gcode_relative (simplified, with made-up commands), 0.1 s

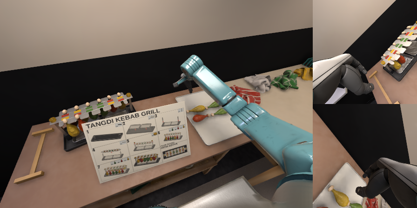R 578 -389 187, -12 -36 -92, 98 -18 -6, 20, tips 16 23 124, 16 72 125, 6 43 74. L 489 372 334, 0 0 -100, -100 0 0, 20, tips 15 -22 124, 15 -71 126, 6 -43 74. Base. Head -20 46. Camera 118 -27 629, 66 -24 -71, -34 -94 0

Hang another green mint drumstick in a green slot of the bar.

T1 G91 G1 X-4.8 Y-17.4 Z-13.0 A0.5 B-0.2 C1.7 S19.4
T2 G91 G1 X0.0 Y0.0 Z0.0 A0.0 B0.0 C0.0 S20.5
